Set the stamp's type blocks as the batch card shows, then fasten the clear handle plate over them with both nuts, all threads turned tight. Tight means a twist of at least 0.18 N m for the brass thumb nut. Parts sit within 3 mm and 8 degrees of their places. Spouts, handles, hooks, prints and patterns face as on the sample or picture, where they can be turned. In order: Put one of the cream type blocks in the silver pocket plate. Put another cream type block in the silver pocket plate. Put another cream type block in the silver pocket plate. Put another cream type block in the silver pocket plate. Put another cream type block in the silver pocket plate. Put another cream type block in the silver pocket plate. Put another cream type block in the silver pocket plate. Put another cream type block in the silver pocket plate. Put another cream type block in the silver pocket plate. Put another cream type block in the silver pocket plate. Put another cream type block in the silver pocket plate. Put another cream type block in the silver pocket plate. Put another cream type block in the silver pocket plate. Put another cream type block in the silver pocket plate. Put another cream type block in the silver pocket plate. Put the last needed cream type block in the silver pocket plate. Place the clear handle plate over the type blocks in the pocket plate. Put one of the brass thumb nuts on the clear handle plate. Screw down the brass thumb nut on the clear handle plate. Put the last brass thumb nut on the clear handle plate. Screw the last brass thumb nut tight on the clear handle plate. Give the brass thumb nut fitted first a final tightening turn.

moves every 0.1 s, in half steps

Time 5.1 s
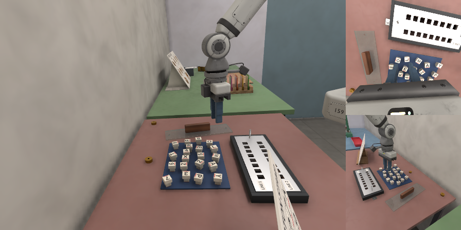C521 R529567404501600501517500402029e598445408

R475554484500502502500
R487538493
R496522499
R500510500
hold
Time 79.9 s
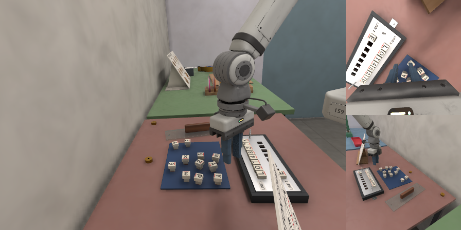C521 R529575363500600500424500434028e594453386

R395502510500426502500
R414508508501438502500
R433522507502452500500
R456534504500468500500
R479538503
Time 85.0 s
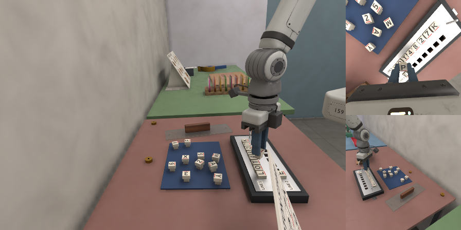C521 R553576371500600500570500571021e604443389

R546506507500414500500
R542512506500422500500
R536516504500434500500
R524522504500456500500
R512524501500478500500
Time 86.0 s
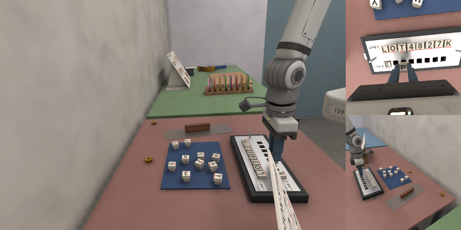C521 R564583372500600500510500600021e605443388

hold
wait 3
R500506502
R498512501
R498516501
R500516500
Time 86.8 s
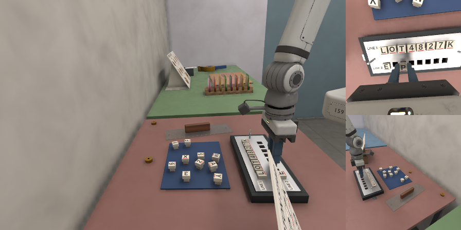C521 R564585372500600500510500600021e603444388

R500516500
R500516500
R500510500
hold
hold
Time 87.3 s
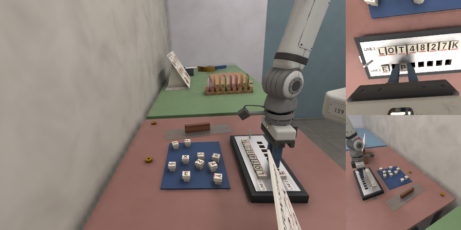C521 R564588372500600500510500600021e601446387

R500500500500498500510
R500500500500498500508
hold
hold
hold
R500496500
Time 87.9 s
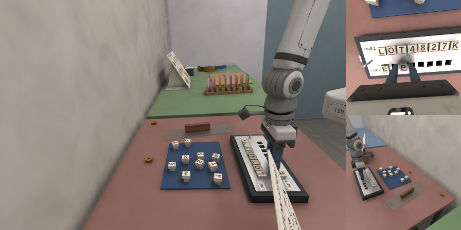C521 R564589372500600500509500600029e601446387

R500492500
R500480500500502500500
R496468501500508500500
R483462504500526500500
R469466509500546500500
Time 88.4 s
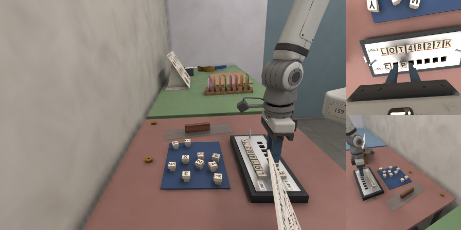C521 R562582373500600500517500598029e604443389

R454476512500566500500
R447484514500578500500
R443492515500586500500
R441496517500588500500
R441500517500588500500
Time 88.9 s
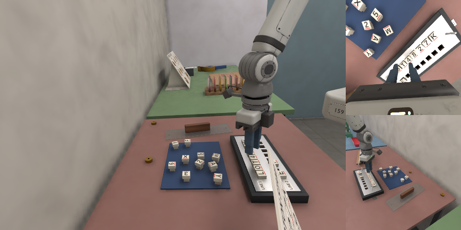C521 R548578376500600500578500563029e600445392

R442500517500588500500
R441500515500590500500
R441500515500590500500
R441500517500588500500
R442500517500588502500
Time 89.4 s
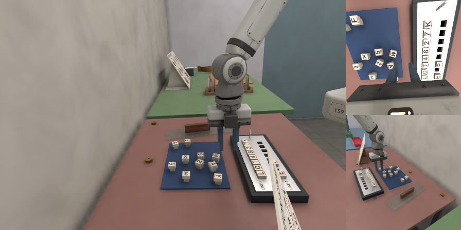C521 R532578380501600500599499485029e593452395

R443500515500588502500
R441500515500588500500
R441500517500588500500
R442500517500590500500
R442502517500588500500
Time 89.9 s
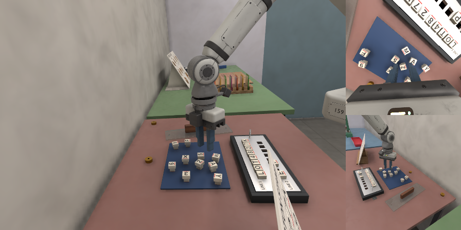C521 R516578385500600500556500417029e585460398

R443506515500586500500
R448510512500580502500
R456514512500568502500
R469518509500548500500
R480522506500530500500
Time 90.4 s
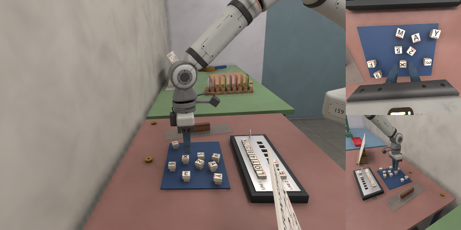C521 R503582388500600500493500400029e578470399

R491518502500514500500
R498508501
hold
hold
R500500498
hold
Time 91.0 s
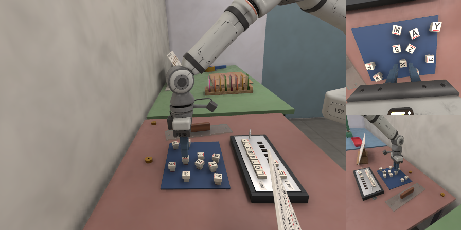C521 R502584388500600500487500401029e577473399

hold
hold
R500512500
R498524501
R498528501
R500522500
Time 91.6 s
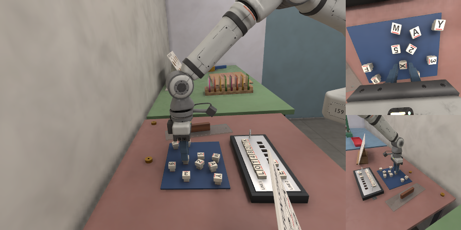C521 R502588388501600500487500401029e576475399

R500512498
hold
R500500500
R501500502500500500472
hold
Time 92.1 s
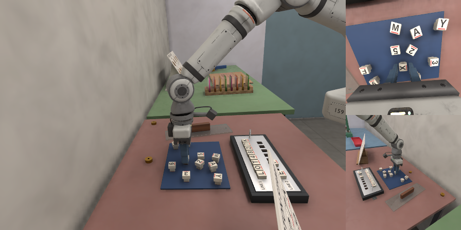C521 R502590388501600500487500401027e575477399

R500498500
hold
hold
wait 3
R500496500
R500492500
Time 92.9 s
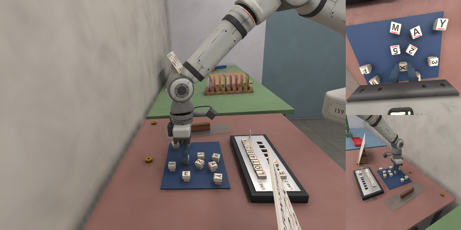C521 R502589388501600500487500401020e575476399

R500480500
R502466500
R509448498500494500500
R520438493500486500500
R543442484500468500500
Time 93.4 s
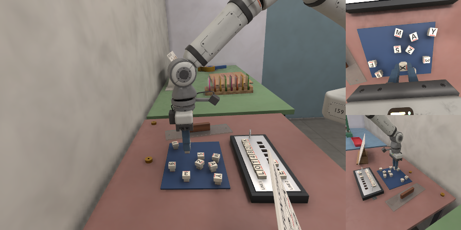C521 R505578387500600500495500400020e579469399

R568458475500450500500
R588476468500434500500
R601490465500426500500
R608498462500420500500
R611500459500416498500
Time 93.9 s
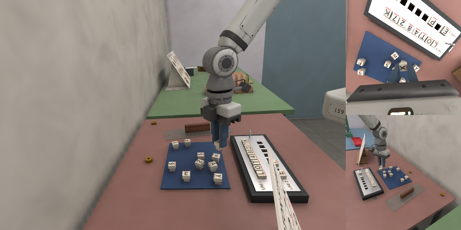C521 R530573378499600500557500418020e593451395

R611500459500416498500
R608500460500418500500
R603500463500422500500
R595506465500430498500
R576522473500442498500
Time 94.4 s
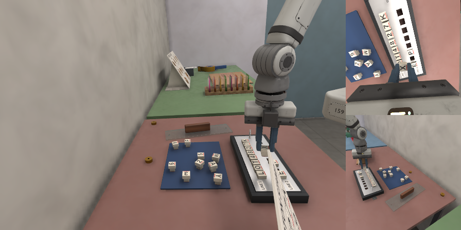C521 R558575368500600500597500475020e606441389

R556534481500458500500
R531538489500476500500
R514534495
R502524499500498500500
R500512500
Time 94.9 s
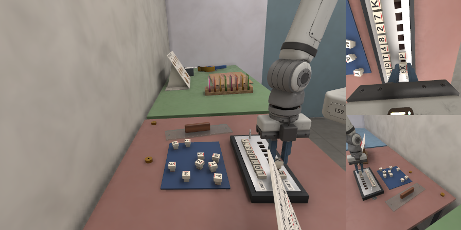C521 R563583366500600500600500491020e605444385

hold
hold
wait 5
R502506500
R502514500
R500516500
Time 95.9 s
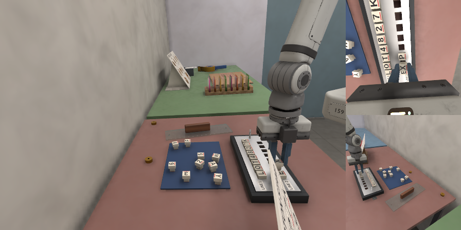C521 R564585366500600500600500491020e604445384

R500516500
R500518500
R500516500
R500510500
hold
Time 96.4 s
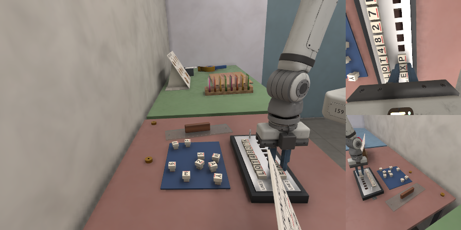C521 R564589366500600500600500491020e601447383

hold
R500500500500500500510
R500500500500500500508
hold
hold
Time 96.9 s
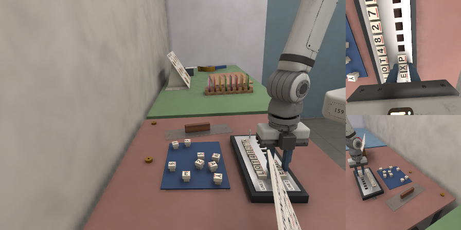C521 R564589366500600500600500491028e601447383

hold
R500496500
R500492500
R500480500
R495468503500502500500
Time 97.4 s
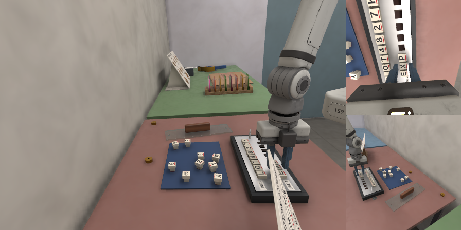C521 R563586366500600500600500491028e602446383

R476460515500506500500
R452460528500512500500
R426472542500520498500
R410486550500526500500
R403496555500528500500
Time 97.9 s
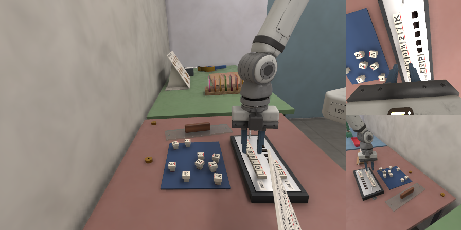C521 R549579374500600500597500477028e600445391

R402500557500526500500
R409508552500524500500
R424514543500522500500
R450522529500514502500
R472526516501508502500
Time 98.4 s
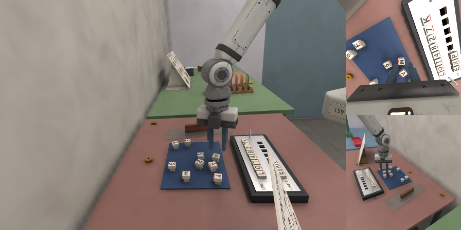C521 R527582387500600500590499457028e589455398

R490520506
R498510501
R500502500
hold
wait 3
R502510500
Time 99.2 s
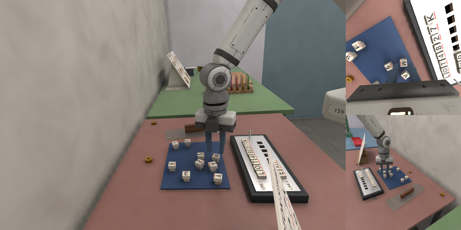C521 R526584387500600500590500456028e587457398

R502522500
R502528500
R502524500
R500514500
R500504500
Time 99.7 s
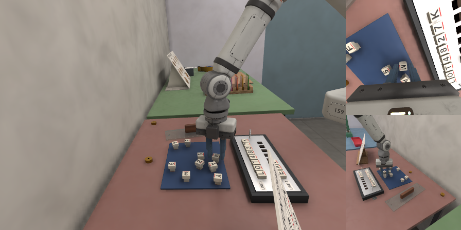C521 R526590387500600500590500456028e585461398

hold
R502498500500500500472
hold
R500500500
hold
hold
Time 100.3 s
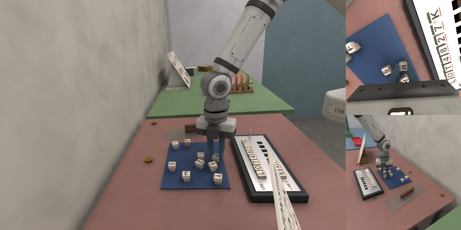C521 R526590387500600500590500456021e585461398

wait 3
R500498500
R500492500
R500476500
R502462500500502500500
R509446498500516500500
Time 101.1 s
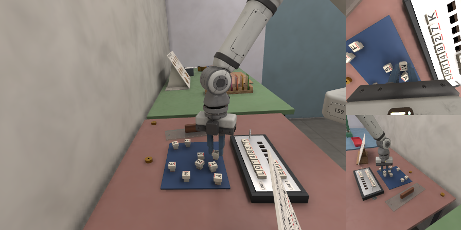C521 R526586387500600500590500456021e587458398

R517440496500534500500
R529448492500558500500
R537464492498576500500
R541480491498586500500
R544488490500590500500
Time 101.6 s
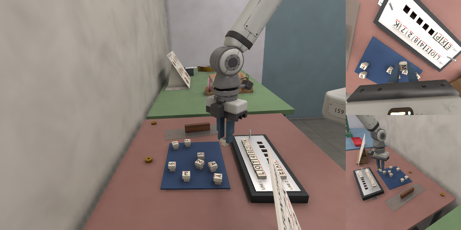C521 R534574386500600500552500415021e596448398

R544494490500590498500
R544498490499590498500
R544500490498590500500
R544500490500590500500
R544500490500590500500
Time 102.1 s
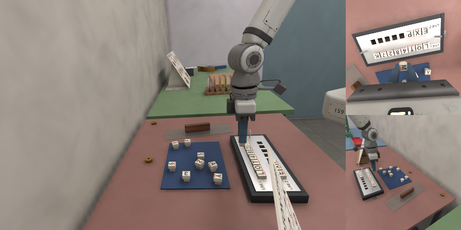C521 R546573383500600500471500404021e602443397

R544500490500590500500
R544500490500590500500
R542500489500590500500
R542506489498590500500
R541510491498588500500
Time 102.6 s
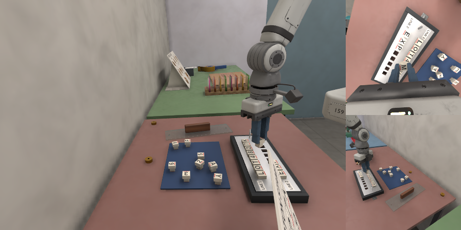C521 R557574380500600500410500457021e607439395

R539518493500582498500
R535528492500570498500
R522534495500546500500
R511534498500522500500
R504524499500508500500
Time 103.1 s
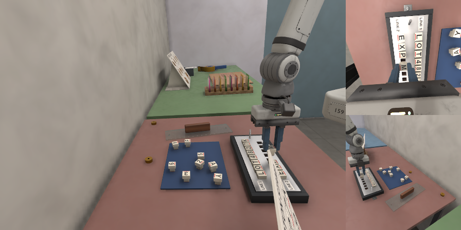C521 R565581378500600500400500508021e605441392

R502514500
R500504500
hold
hold
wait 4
R500506502
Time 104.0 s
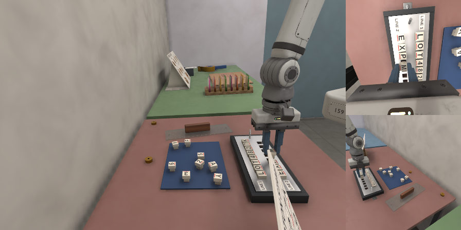C521 R565583378500600500400500509021e604442392

R500512502500502500500
R500516502
R500516500
R500516500
R500516500
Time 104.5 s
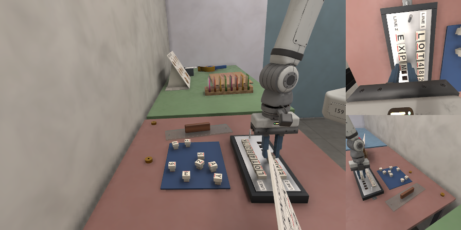C521 R565587379500600500400500510021e601445391

R500510500
hold
hold
R500500500500500500510
R500500500500500500508
hold
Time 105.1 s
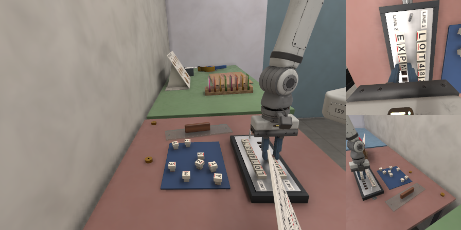C521 R565588379500600500400500510021e600445391

hold
hold
R500498500
R500492500
R498480500
